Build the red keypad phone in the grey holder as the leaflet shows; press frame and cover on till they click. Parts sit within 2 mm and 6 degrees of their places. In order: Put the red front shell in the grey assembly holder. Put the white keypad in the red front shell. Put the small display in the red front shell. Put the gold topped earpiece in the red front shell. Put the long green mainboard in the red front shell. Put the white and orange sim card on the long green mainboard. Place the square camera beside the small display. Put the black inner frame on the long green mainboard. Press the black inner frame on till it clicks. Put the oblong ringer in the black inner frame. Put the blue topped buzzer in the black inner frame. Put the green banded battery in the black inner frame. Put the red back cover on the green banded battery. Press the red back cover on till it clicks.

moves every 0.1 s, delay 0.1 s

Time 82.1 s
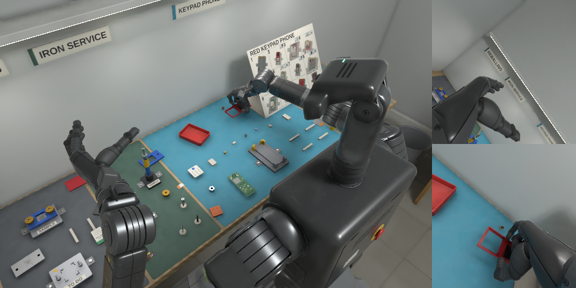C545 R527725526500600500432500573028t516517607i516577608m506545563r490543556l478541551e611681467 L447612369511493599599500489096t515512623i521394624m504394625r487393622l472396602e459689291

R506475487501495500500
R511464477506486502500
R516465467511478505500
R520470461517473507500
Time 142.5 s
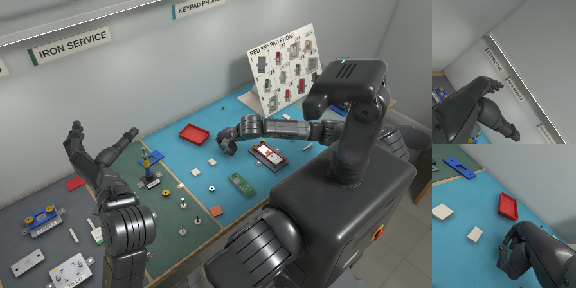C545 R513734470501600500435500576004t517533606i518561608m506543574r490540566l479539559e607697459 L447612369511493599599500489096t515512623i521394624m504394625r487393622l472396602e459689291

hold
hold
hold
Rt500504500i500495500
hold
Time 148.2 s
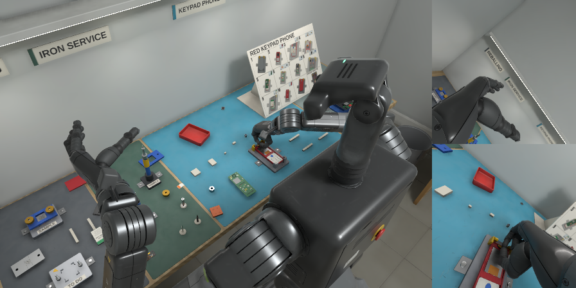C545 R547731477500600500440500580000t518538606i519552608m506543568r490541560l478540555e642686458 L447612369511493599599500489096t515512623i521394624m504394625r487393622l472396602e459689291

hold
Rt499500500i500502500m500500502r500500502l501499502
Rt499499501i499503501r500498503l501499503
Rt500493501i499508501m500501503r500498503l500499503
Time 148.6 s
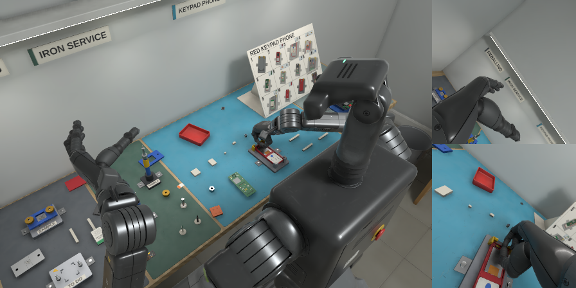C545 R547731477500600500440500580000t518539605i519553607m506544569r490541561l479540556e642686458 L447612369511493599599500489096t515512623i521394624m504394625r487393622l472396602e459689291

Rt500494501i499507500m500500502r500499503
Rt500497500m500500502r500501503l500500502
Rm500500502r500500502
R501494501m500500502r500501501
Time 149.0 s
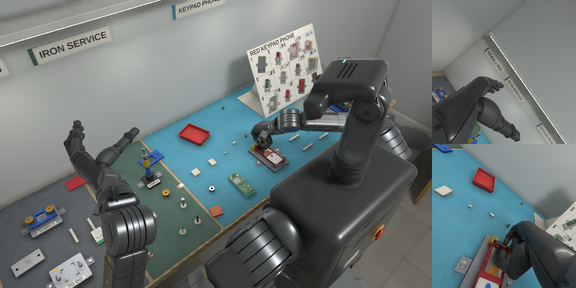C545 R547731477500600500440500580003t518533606i518560608m506544572r490540565l478539559e642686458 L447612369511493599599500489096t515512623i521394624m504394625r487393622l472396602e459689291

R503485502m500500502
R505476504
R508473506
R508478506
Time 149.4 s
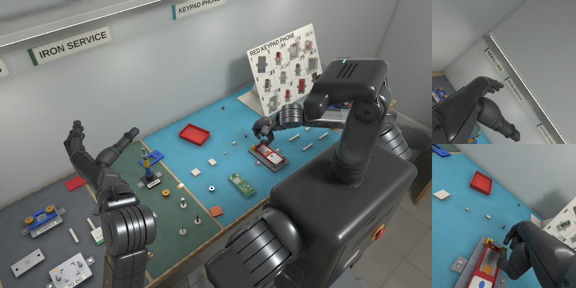C545 R549725478500600500440500580003t518534606i518560608m506544574r490540566l479539559e643684459 L447612369511493599599500489096t515512623i521394624m504394625r487393622l472396602e459689291

R506488504
hold
R500499501
hold
hold
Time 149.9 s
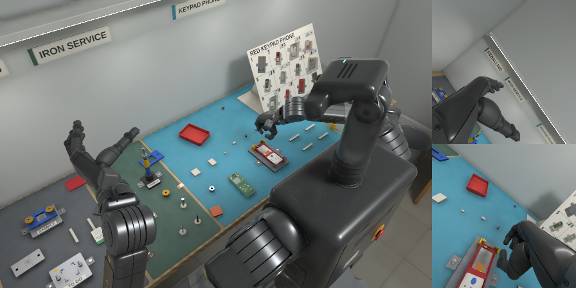C545 R550720479500600500440500580003t518534606i518560608m506544574r490540566l479539559e644680459 L447612369511493599599500489096t515512623i521394624m504394625r487393622l472396602e459689291

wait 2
Rt504501501i499504503m500500501
Rt524512502i498517510m499502517r500499507l500500501
Rt541529495i501553507m497527545r498507532l499500516
Rt541544482i503568492m496578544r494547553l492521540
Rt521551471i509557480m499598513r491591532l483565535
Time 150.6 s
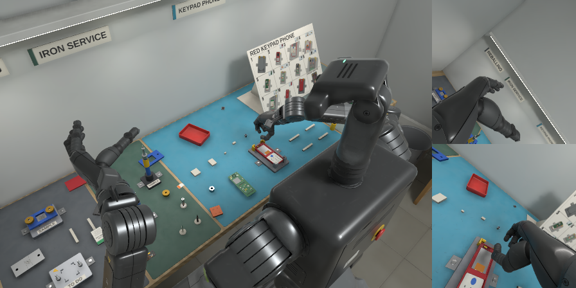C545 R550720479500600500440500580006t543545609i516584619m505547597r491539578l478538564e644680459 L447612369511493599599500489096t515512623i521394624m504394625r487393622l472396602e459689291

Rt496544470i508525486m501578480r493589500l480579507
Rt489527481i506509492m502536477r499552481l487554488
Rt494509492i501499501m501510491l497515492
Rt498493506i494479517m500480514r502495504l499501499
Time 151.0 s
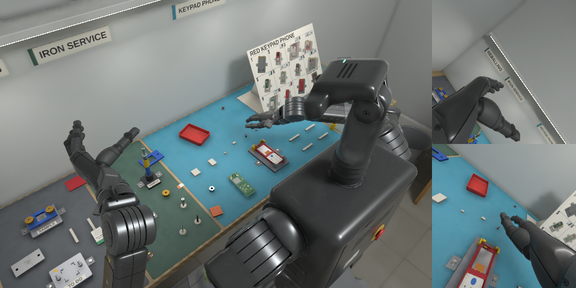C545 R550720479500600500440500580028t561601575i525639601m504650605r482636606l459615592e644680459 L447612369511493599599500489096t515512623i521394624m504394625r487393622l472396602e459689291

Rt494477514i491445528m499431520r502457517l502484510
Rt483464513i493421520m501402487r505414498l512443507
Rt471456502i497437506m502422457r506417460l518427478
Rt473466494m503465458r505452451l513447458
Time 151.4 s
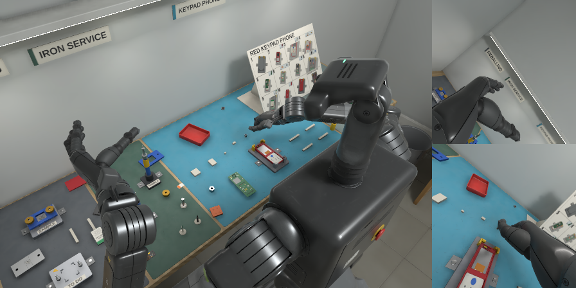C545 R550720479500600500440500580000t550582587i516586628m503578621r485588620l464591604e644680459 L447612369511493599599500489096t515512623i521394624m504394625r487393622l472396602e459689291

Rt482478496r502488470l509483464
Rt492491498i500496499
Rt496495498i500497499m500499498r500500494l501500495
R496501497m500499498r500500495
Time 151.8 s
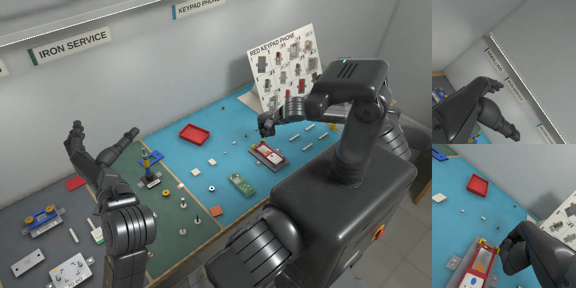C545 R550720479500600500440500580000t524547583i516553626m506543579r490540571l478539562e644680459 L447612369511493599599500489096t515512623i521394624m504394625r487393622l472396602e459689291

R490503490t498498498i500498500m500499498
R484506485i500498500m500500498
R481508483i501496499m500501497
R485510487i500498499
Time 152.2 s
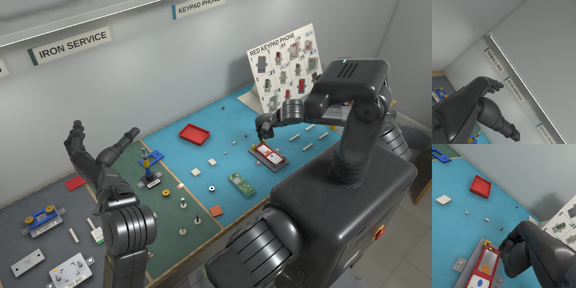C545 R547722476500600500440500580000t521544580i517550625m506543577r490540566l478539559e641683460 L447611369511493599599500489096t515512623i521394624m504394625r487393622l472396602e459689291

R492512492
R498511498
R501507500i500502501
R501503501i500502501
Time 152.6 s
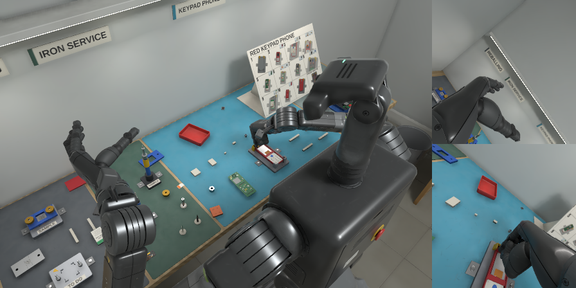C545 R543726472500600500440500580000t521544580i518545624m506544574r490540566l478538559e637688459 L447612369511493599599500489096t515512623i521394624m504394625r487393622l472396602e459689291

R501502501
R501501502
R502501502i499502501
R503501503
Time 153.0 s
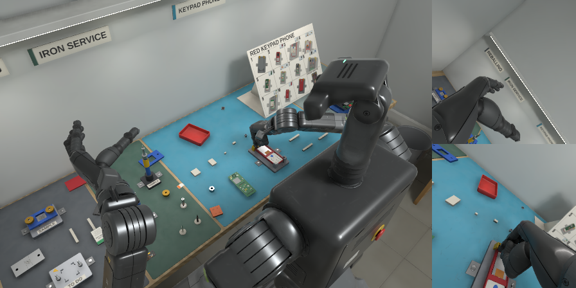C545 R543727473500600500440500580000t521544580i518546624m506544574r490540566l478538559e637688459 L447611369511493599599500489096t515512623i521394624m504394625r487393622l472396602e459689291

R503501503i499503501
R503500503
R503499503
R503499502
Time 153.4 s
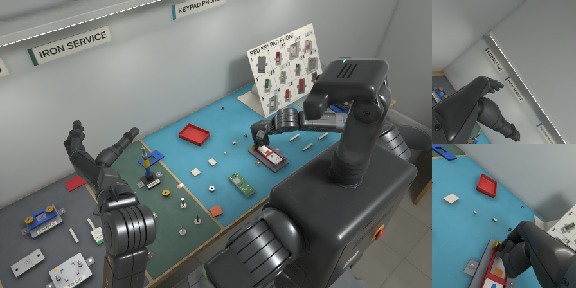C545 R544727474500600500440500580000t521544580i517547624m506544574r490540566l478539559e638687459 L447612369511493599599500489096t515512623i521394624m504394625r487393622l472396602e459689291

R502499502
R502500503
R503500503
R503500503
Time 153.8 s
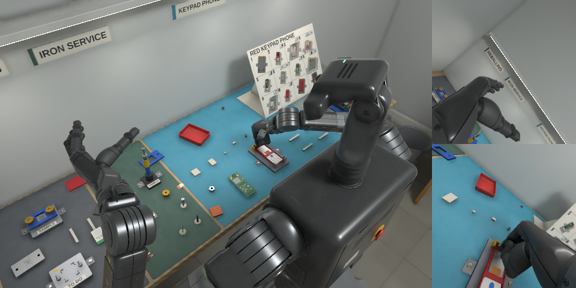C545 R545727474500600500440500580000t521544580i517548625m506544574r490540566l478538559e639687458 L447612369511493599599500489096t515512623i521394624m504394625r487393622l472396602e459689291

R503500503
R502498502
R502492502
R503484502
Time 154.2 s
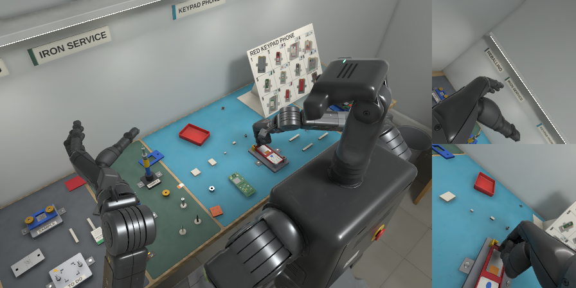C545 R546727475500600500440500580000t521544580i517548625m506544574r490540566l478538559e640686458 L447612369511493599599500489096t515512623i521394624m504394625r487393622l472396602e459689291

R505477504i500499500e504486506
R507476505
R507479506
R505485505
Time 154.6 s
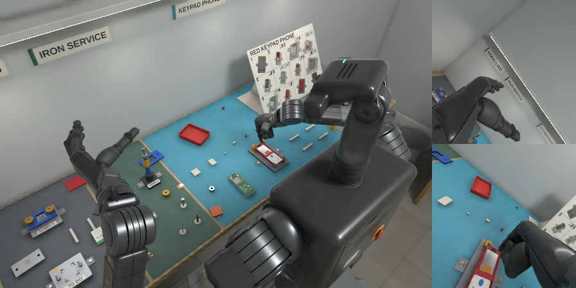C545 R548720476500600500440500580000t521544580i517548625m506544574r490540566l478538559e642682460 L447612369511493599599500489096t515512623i521394624m504394625r487393622l472396602e459689291

R503492503
hold
hold
hold
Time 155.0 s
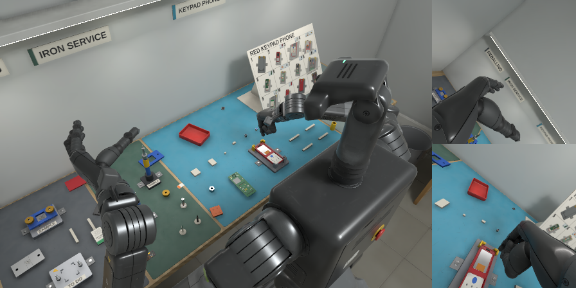C545 R549716477500600500440500580000t521544580i517548624m506544574r490540566l478538559e643679461 L447612369511493599599500489096t515512623i521394624m504394625r487393622l472396602e459689291

R500500500
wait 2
R497508498
R494516497
R492522496
R493521497
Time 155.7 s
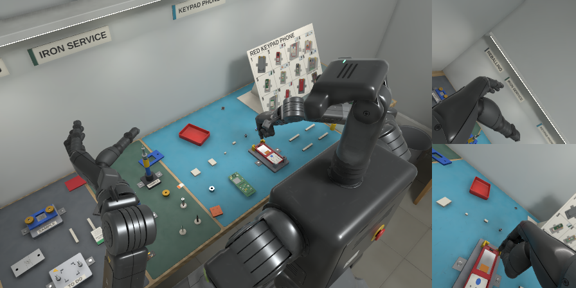C545 R548720477500600500440500580000t521544580i517548624m506544574r490540566l478539559e642681460 L447612369511493599599500489096t515512623i521394624m504394625r487393622l472396602e459689291

R496518498
R499513499
R500507500
R500504500
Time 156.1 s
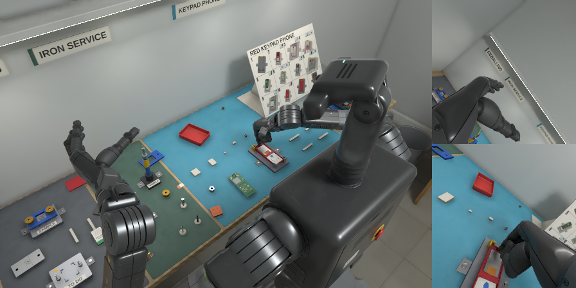C545 R546726476500600500440500580000t521544580i517548624m506544574r490540566l478539559e640685459 L447612369511493599599500489096t515512623i521394624m504394625r487393622l472396602e459689291

hold
hold
R501500500
R502500499
hold
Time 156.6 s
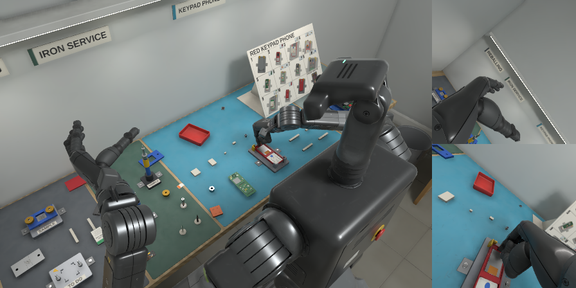C545 R546727476500600500440500580000t521544580i517547624m506544574r490540566l478539559e641685459 L447612369511493599599500489096t515512623i521394624m504394625r487393622l472396602e459689291

R502500499
R502500499
R502500498
hold
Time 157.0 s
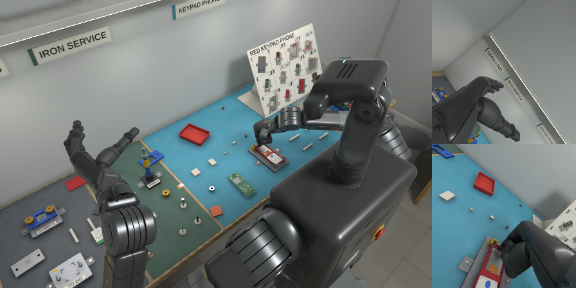C545 R547727475500600500440500580000t521544580i517548625m506544574r490540566l478539559e641685458 L447612369511493599599500489096t515512623i521394624m504394625r487393622l472396602e459689291

R502501499
R502501499
hold
R501499499
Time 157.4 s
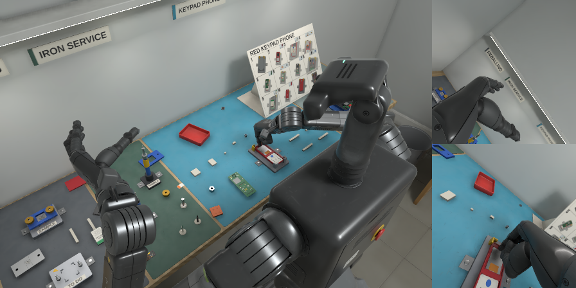C545 R547727475500600500440500580000t521544580i517550625m506544574r490540566l478539559e642685458 L447612369511493599599500489096t515512623i521394624m504394625r487393622l472396602e459689291

R501497500i500497499
R501492500
R502486501i501497499
R504479503i500499500
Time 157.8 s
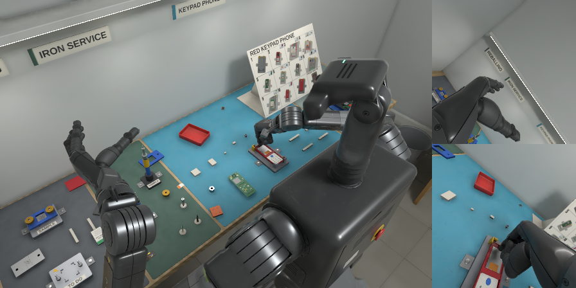C545 R548726474500600500440500580000t521544580i517548625m506544574r490540566l478539559e642685459 L447612369511493599599500489096t515512623i521394624m504394625r487393622l472396602e459689291

R506476505i500501500
R507477506
R506481506
R504489504i500502501
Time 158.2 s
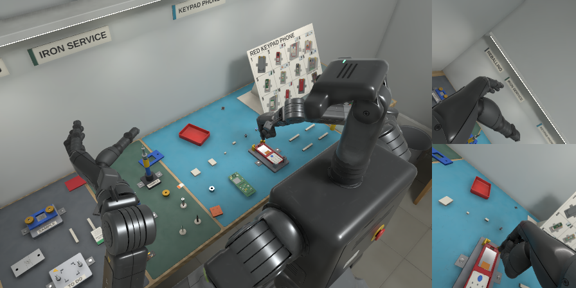C545 R550718476500600500440500580000t521544580i518546624m506544574r490540566l478538559e643681460 L447612369511493599599500489096t515512623i521394624m504394625r487393622l472396602e459689291

Ri500502501
hold
Ri499501500
hold
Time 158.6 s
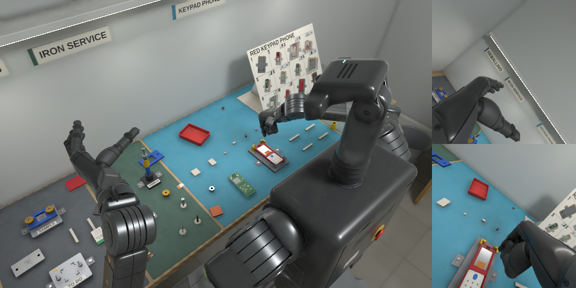C545 R551715476500600500440500580000t521544580i518547624m506544574r490540566l478539559e644679460 L447612369511493599599500489096t515512623i521394624m504394625r487393622l472396602e459689291

hold
hold
R496507500i500502501
R491516499
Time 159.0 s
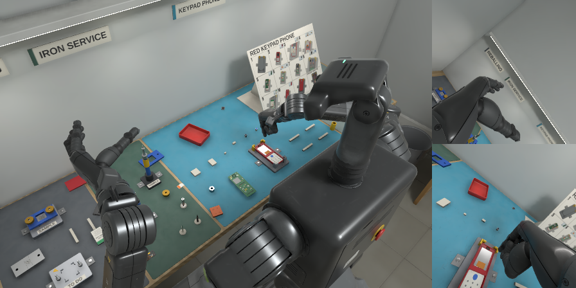C545 R551715477500600500440500580000t521544580i518545624m506544574r490540566l478539559e644679460 L447612369511493599599500489096t515512623i521394624m504394625r487393622l472396602e459689291

R489523498
R490523498
R494519499
R498514500
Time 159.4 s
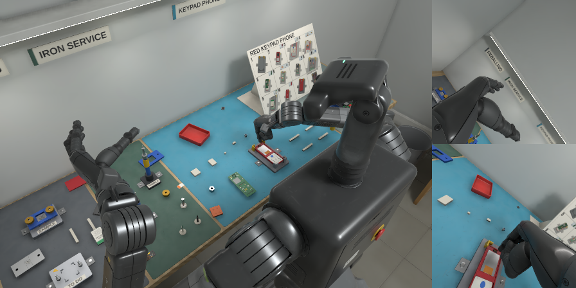C545 R547723476500600500440500580000t521544580i518547624m506544574r490540566l478539559e641684459 L447612369511493599599500489096t515512623i521394624m504394625r487393622l472396602e459689291

R500508500
R501504500
R500501501
R500501501
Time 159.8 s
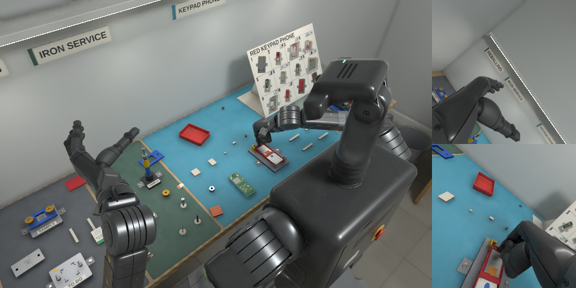C545 R546727476500600500440500580000t521544580i518547624m506544574r490540566l478538559e640686458 L447611369511493599599500489096t515512623i521394624m504394625r487393622l472396602e459689291

hold
Ri499501500
R501501500
R501501499i499502501
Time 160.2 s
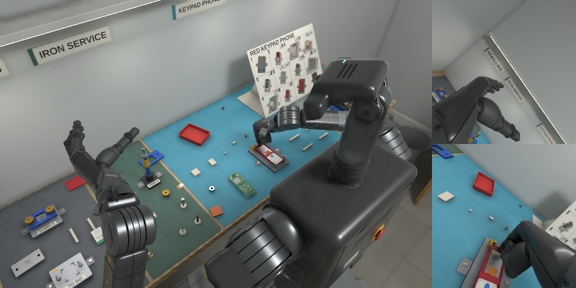C545 R546727476500600500440500580000t521544580i517546624m506544574r490540566l478539559e640686458 L447612369511493599599500489096t515512623i521394624m504394625r487393622l472396602e459689291

Re501497501
Ri499503501
hold
hold
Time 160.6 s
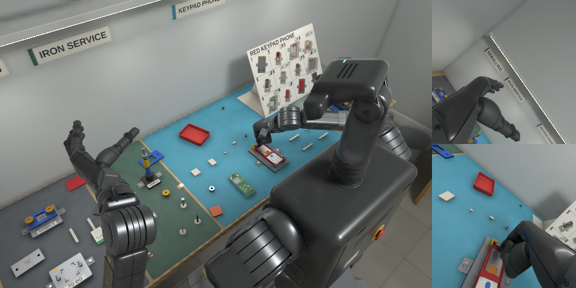C545 R546727475500600500440500580000t521544580i517548624m506544574r490540566l478539559e641685459 L447611369511493599599500489096t515512623i521394624m504394625r487393622l472396602e459689291

R501499501i499502501
R501497501
R501492501
R501486501i500501500
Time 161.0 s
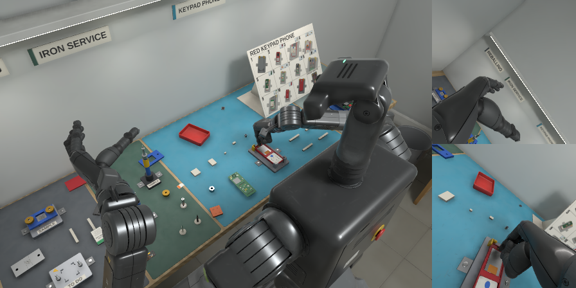C545 R547727476500600500440500580000t521544580i517548625m506544574r490540566l478538559e641685459 L447612369511493599599500489096t515512623i521394624m504394625r487393622l472396602e459689291

R503480503i500501500
R506476505i500501500
R507477506i500502501
R507481505i500502501
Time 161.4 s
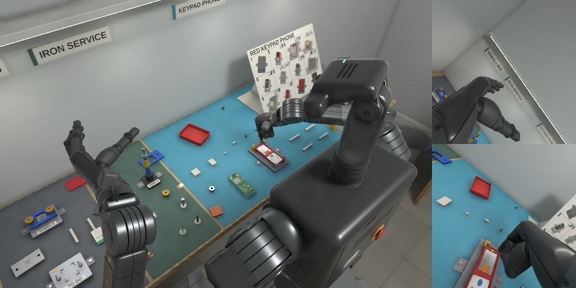C545 R548719477500600500440500580000t521544580i518546624m506544574r490540566l478539559e642682460 L447612369511493599599500489096t515512623i521394624m504394625r487393622l472396602e459689291

R504489503
hold
hold
hold
hold
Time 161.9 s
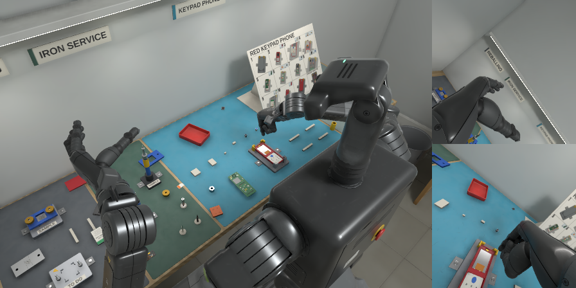C545 R550715478500600500440500580000t521544580i518548625m506544574r490540566l478539559e643679461 L447612369511493599599500489096t515512623i521394624m504394625r487393622l472396602e459689291

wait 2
Rt500501502i499503501
Rt499499518i497517504
Rt497481538i497537503
Rt495458540i498548499l501500500
Rt496448522i500541495
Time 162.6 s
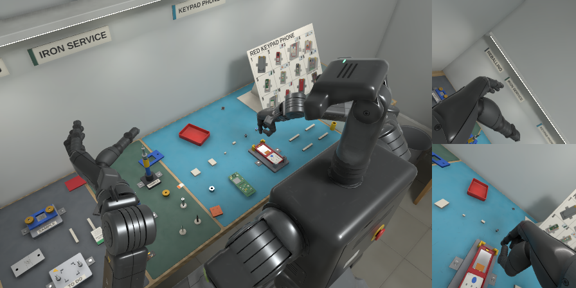C545 R550715478500600500440500580008t519535611i515573629m506544574r490540566l478539559e643679461 L447612369511493599599500489096t515512623i521394624m504394625r487393622l472396602e459689291

hold
Rt499482498
hold
hold
Rt500499500
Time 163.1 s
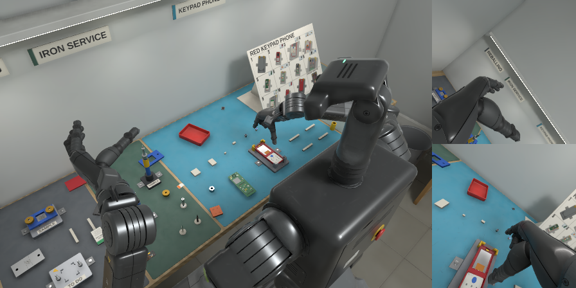C545 R550715478500600500440500580070t515488623i515601625m506544574r490540566l478538559e643679461 L447612369511493599599500489096t515512623i521394624m504394625r487393622l472396602e459689291

hold
R497500495501497500500t500505501i500495500
R491502484501493500500t500511501i500490500
R485503472500483500500t500514501i500491499
R481504465500471500500t500511501i500495498
R479504463500462500500i500493490
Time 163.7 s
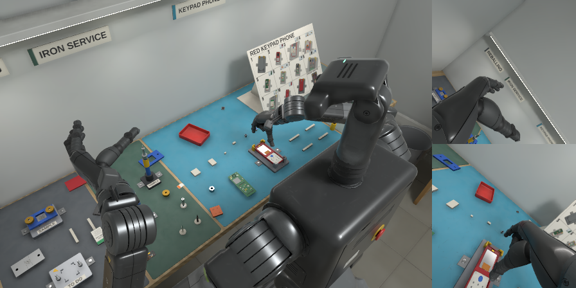C545 R546716472500600500432500574055t515498626i515591626m506544574r490540566l478538559e641681461 L447612369511493599599500489096t515512623i521394624m504394625r487393622l472396602e459689291

R480504464500459500500t500502497i501489482
R480504466499458500500t500506492i501491484
R481504468499457500500t500511484i500498492
R482504468499458501500t501510488i499500500
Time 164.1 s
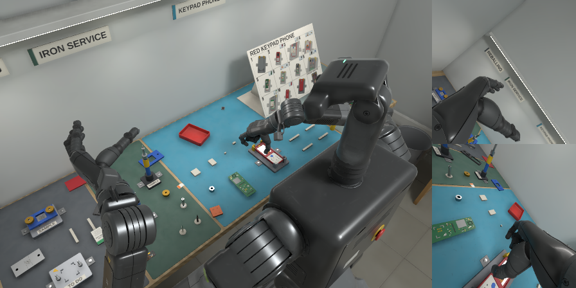C545 R538718458501600501404500529040t515506622i516578609m506544574r490540566l478538559e639682462 L447611369511493599599500489096t515512623i521394624m504394625r487393622l472396602e459689291

R482505467500458501500t499502501i500496499m500500498r500500498l501501499
R481506466500459500500t499499500i500499500m501500500r500500499l501501500
R479508464500458500500
R480511466500465500500t500504495i500498499m500500499r500500499l500500499
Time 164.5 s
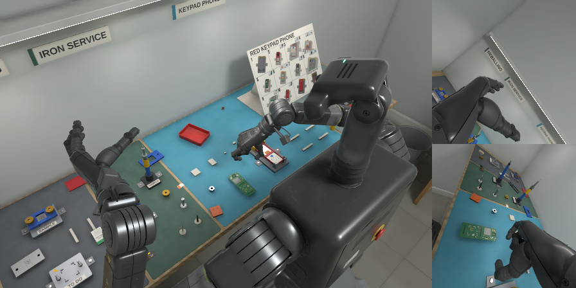C545 R531720445500600501404500474031t515513615i516576607m506544573r490540565l479539559e629683464 L447612369511493599599500489096t515512623i521394624m504394625r487393622l472396602e459689291

R484514472500476501500t501502495i500501500m499500500r500500501l500500501e471509500
R491513482500488500500t500501500i500499500r500500501l500500501
R497507492t501500497i500502500m500500501
R500501498500499500500t500500498i500501500
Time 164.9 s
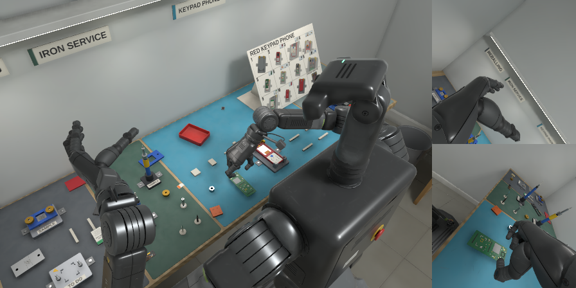C545 R524725434500600501419500441029t516516609i516577608m506544574r490540566l479539560e617687464 L447612369511493599599500489096t515512623i521394624m504394625r487393622l472396602e459689291

R501499501
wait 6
R501500501
R502500501
hold
